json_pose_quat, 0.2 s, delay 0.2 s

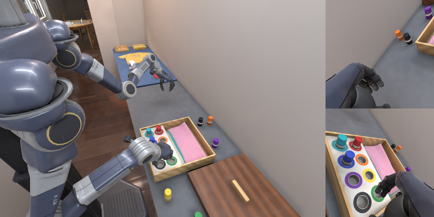R 346 -131 132, 0 0 -100, 85 53 0, 44, tips 15 17 124, 24 76 125, 6 76 125, -10 40 66, -22 39 59. L 587 352 177, -1 0 -100, -90 44 0, 36, tips 15 -22 124, 21 -72 125, 4 -72 125, -13 -72 122, -27 -74 109. Base. Camera 212 -505 750, 29 72 -63, 93 -38 -1
{"right": {"position": [0.346, -0.131, 0.132], "rotation": [0.000, -0.483, -0.876, -0.001], "gripper": 0.044, "thumb": [0.015, 0.017, 0.124], "index": [0.024, 0.076, 0.125], "middle": [0.006, 0.076, 0.125], "ring": [-0.010, 0.040, 0.066], "little": [-0.022, 0.039, 0.059]}, "left": {"position": [0.587, 0.352, 0.177], "rotation": [0.003, 0.531, -0.847, -0.001], "gripper": 0.036, "thumb": [0.015, -0.022, 0.124], "index": [0.021, -0.072, 0.125], "middle": [0.004, -0.072, 0.125], "ring": [-0.013, -0.072, 0.122], "little": [-0.027, -0.074, 0.109]}, "base": [0.000, 0.000, 0.000]}

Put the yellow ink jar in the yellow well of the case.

{"right": {"position": [0.338, -0.220, 0.117], "rotation": [0.001, -0.559, -0.829, 0.002], "thumb": [0.015, 0.018, 0.124], "index": [0.024, 0.075, 0.125], "ring": [-0.010, 0.040, 0.065]}, "left": {"position": [0.587, 0.352, 0.178]}}
